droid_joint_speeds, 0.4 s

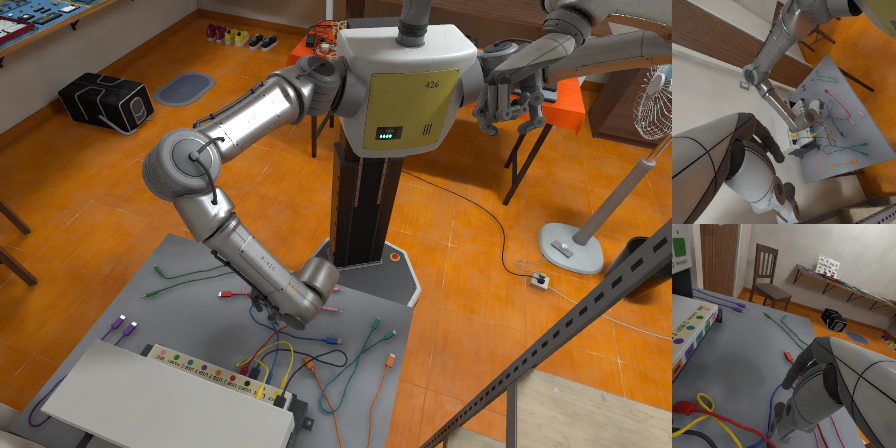R joints 83 65 -117 104 -94 85 21, 435 -414 80, 15 -19 -97, -78 -62 0, 9, tips 17 33 122, 18 69 124, 6 47 80, -11 43 72. L joints 107 67 -50 135 108 -65 -4, 441 31 567, 51 0 -86, 13 99 8, 17, tips 16 -27 122, 17 -74 123, 7 -47 80, -11 -44 71. Torso joints 774. Base. Camera 879 -369 923, -63 17 -76, 21 98 4

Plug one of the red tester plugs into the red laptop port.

[-0.06, -0.18, 0.02, -0.22, -0.10, -0.05, -0.21, 0.91, 0.000, 0.000, 0.000, 0.000, 0.000, 0.000, 0.000, 0.000, 0.000, 0.000, 0.000, 0.000, 0.00, 0.00, 0.00, 0.00, 0.00, 0.00, 0.00, 0.84, 0.000, 0.000, 0.000, 0.000, 0.000, 0.000, 0.000, 0.000, 0.000, 0.000, 0.000, 0.000, 0.000, 0.000, 0.000, 0.000]
